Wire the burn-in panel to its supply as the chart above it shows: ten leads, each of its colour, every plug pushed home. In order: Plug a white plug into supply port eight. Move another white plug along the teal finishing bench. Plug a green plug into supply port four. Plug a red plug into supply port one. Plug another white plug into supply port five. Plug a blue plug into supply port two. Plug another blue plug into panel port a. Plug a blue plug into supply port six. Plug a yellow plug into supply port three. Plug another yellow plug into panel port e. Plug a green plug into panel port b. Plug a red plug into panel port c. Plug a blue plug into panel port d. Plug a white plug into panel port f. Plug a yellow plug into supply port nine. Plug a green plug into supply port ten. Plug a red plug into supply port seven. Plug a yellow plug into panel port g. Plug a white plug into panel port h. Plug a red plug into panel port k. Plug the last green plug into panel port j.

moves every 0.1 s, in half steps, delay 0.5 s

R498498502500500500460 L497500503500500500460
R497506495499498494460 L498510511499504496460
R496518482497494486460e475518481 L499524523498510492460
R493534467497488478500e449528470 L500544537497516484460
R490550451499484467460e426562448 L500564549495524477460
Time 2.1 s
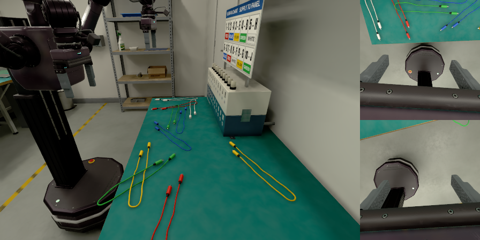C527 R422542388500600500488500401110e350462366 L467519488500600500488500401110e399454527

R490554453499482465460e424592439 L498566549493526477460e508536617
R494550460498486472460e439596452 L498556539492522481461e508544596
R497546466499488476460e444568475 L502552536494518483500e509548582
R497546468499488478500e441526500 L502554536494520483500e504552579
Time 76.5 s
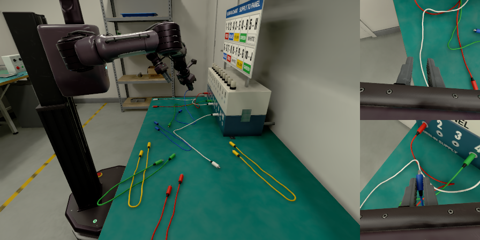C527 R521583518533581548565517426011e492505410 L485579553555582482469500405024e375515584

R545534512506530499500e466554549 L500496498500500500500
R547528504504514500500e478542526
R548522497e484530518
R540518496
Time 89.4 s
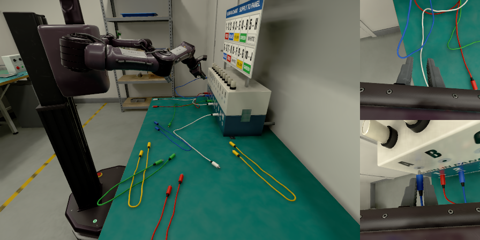C527 R545571544557568546501556417011e483529437 L485579553554582482469500405024e375515584

hold
hold
R502498498
R494498497
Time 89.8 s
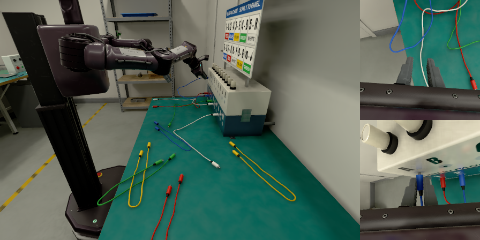C527 R547571544556569546501555417011e482527439 L485579553555582482469500405024e375515584

R492498497
hold
hold
hold
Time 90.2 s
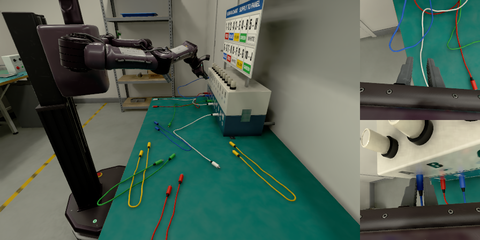C527 R548571544556569546501555416011e482527440 L485579553555582482469500405024e375515584

hold
hold
R492498497500500500513
hold
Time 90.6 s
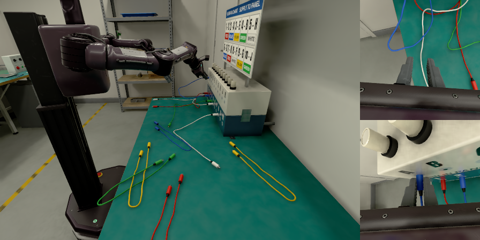C527 R548571544558568546501556417011e483528438 L485579553554582482469500405024e375515584

hold
hold
hold
hold
hold
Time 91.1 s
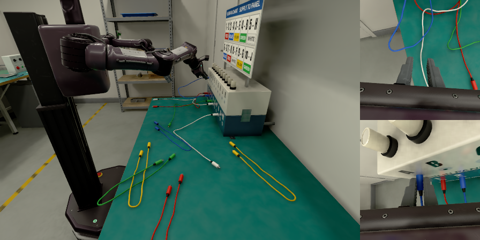C527 R548571544558567546501556417011e483528438 L485579553554582482469500405024e375515584

hold
hold
hold
hold
R498496496
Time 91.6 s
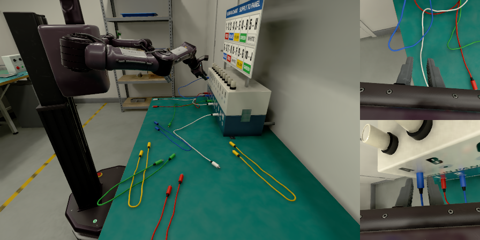C527 R547571544558567546501556417024e483528438 L485579553555582482469500405024e375515584

hold
hold
hold
hold
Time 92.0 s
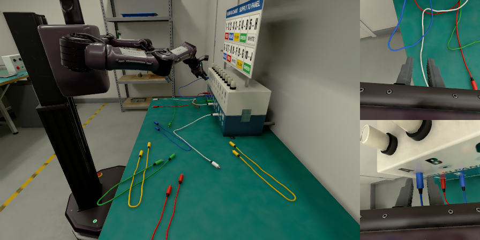C527 R547571544558568546501556417024e483528438 L485579553554582482469500405024e375515584

R481490490
R462482483
R447478475500496500500e515504466
R437478468498490500500
R435486452494480501500
R438498438490468501500
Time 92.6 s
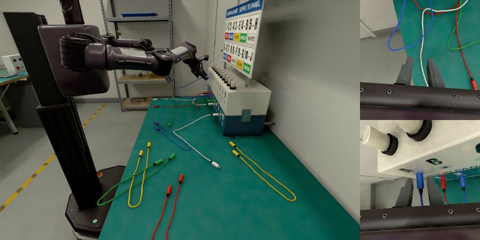C527 R547571544558568546501556417024e483528438 L485579553554582482469500405024e375515584

R440508421488454499500
R441516409486442497500e516510392
R441522403483438494500e508506391
R441524403485438493500e498504396
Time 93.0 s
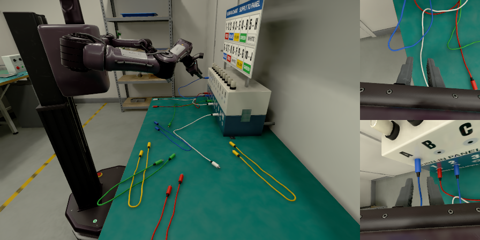C527 R534566538555568548506555417024e487531426 L485579553555582482469500405024e375515584

R441524405487438493500
R441526405487438491500
R441526405489438489500
R441526405491438487500
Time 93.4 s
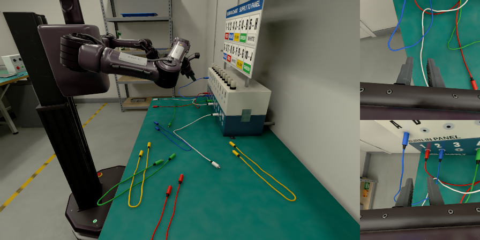C527 R523568523540572557532548418024e490534409 L485579553554582482469500405024e375515584

R441528405493438487500
R441530405493438487500
R443530407495438484500
R443530407498438484500e466480435
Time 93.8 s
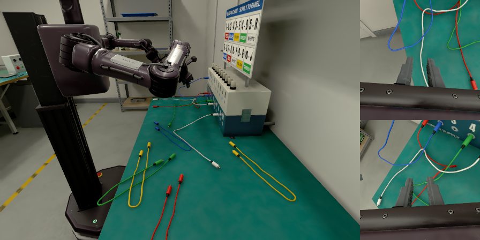C527 R510574502517576563569536438024e488535387 L485579553554582482469500405024e375515584

R443530407501438486500
R443532407501440486500
R441536407503440486500
R443536411505442485500
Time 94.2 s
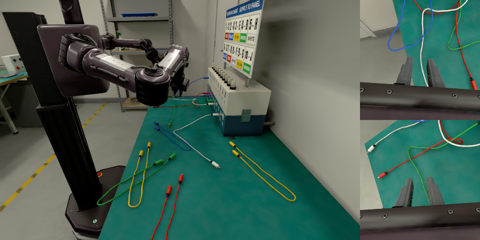C527 R498580482496579561593524474024e482534369 L485579553554582482469500405024e375515584

R450534418505448487500
R457534432505456489500
R470534455503468494500
R483532473502482498500
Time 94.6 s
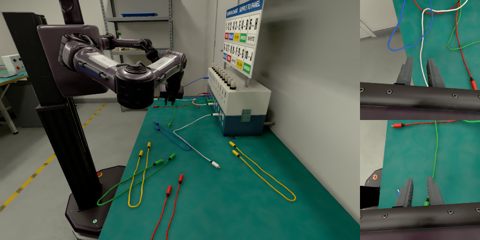C527 R486587462479581555597512519024e473530354 L485579553554582482469500405024e375515584

R495520488
hold
hold
hold
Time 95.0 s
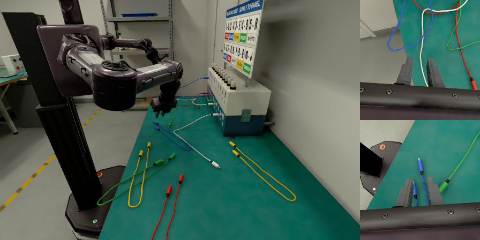C527 R475595444467582547583501555024e465527345 L485579553555582482469500405024e375515584

hold
hold
R498500502
hold
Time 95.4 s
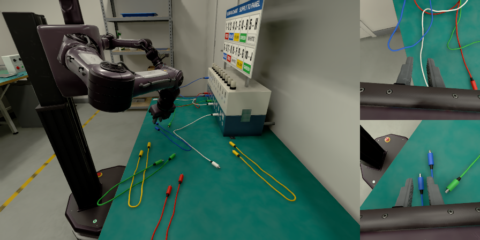C527 R473599441464582545579500562024e464527345 L485579553554582482469500405024e375515584

hold
R498500500
hold
R498502500
R496512498
R496524498
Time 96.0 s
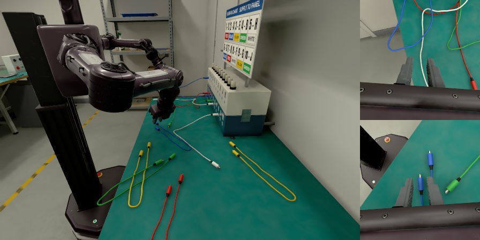C527 R473600441464582545579500562024e464527345 L485579553554582482469500405024e375515584

R498530500
R498530500
R498530500
R498526498500500498500
R498514498
hold
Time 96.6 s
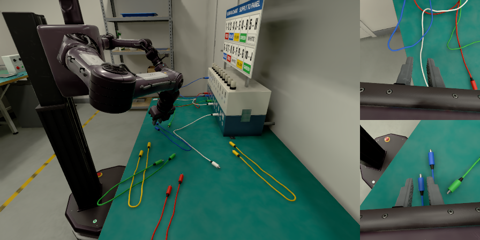C527 R472603441464582545579500562024e464529346 L485579553554582482469500405024e375515584

hold
R498498500500500500476
hold
hold
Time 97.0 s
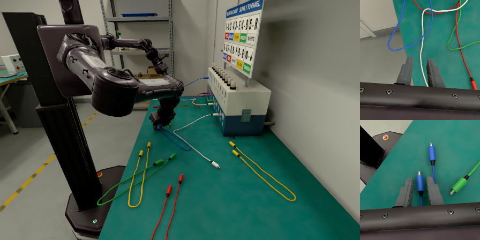C527 R472609441464582545579500562024e465531346 L485579553554582482469500405024e375515584

hold
hold
hold
hold
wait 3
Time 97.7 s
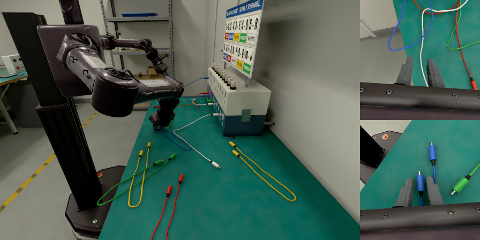C527 R472610441465582545579500562017e465531346 L485579553554582482469500405024e375515584

R500478500
R502454502500504500500
R513438507500514500500
R525428514500526500500
R542416524502544500500
R555414531502558502500
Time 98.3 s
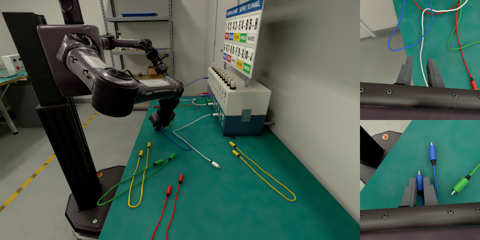C527 R472609441464582545579500562011e465531346 L485579553554582482469500405024e375515584

R562428538502566502500e500478496
R566446544502570500500e513490509
R564472544502572500500
R562498544502574500500
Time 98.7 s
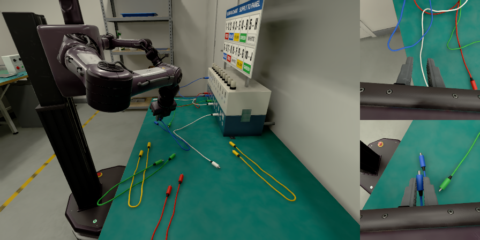C527 R477595444472582550587500549011e463527344 L485579553554582482469500405024e375515584

R562510544502574498500
R563512546502574498500
R561516547502572498500
R560520545500572498500
